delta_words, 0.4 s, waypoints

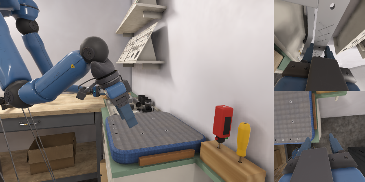R -27 168 462, 39 91 16, 37 0 -93, 64. L -263 241 1344, 99 -1 -14, -1 -100 -1, 40. Base. Camera 368, 0 17 98, 100 -1 0

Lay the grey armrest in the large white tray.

R near 1 L left 2 down 31 away 5 tipaway 0 close 10 B500500500
